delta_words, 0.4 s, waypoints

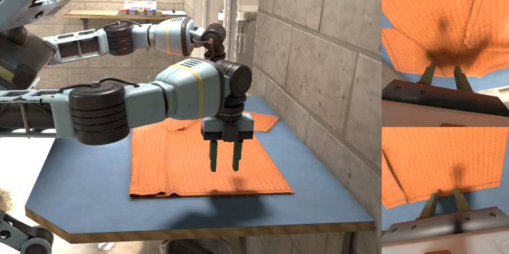R 91 438 924, 0 100 1, 99 0 13, 41. L 101 421 1434, 11 98 17, -85 0 52, 44. Base. Camera 1302, 1 35 94, 100 -3 0

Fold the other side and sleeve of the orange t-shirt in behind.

R right 0 tipaway 0 L right 0 B511499500
